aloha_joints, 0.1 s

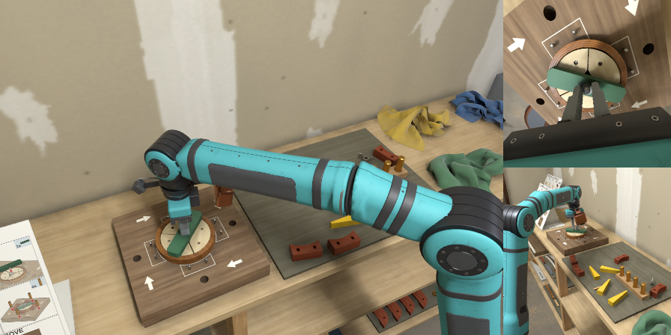R joints -60 13 84 0 83 145, 434 633 959, 0 0 -100, 100 8 0, 17. Camera -212 538 1710, 74 -8 -67, -11 -99 -1
[-1.039, 0.234, 1.459, -0.002, 1.447, 2.531, 0.16]

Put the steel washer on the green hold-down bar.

[-1.039, 0.236, 1.467, -0.002, 1.439, 2.531, 0.01]
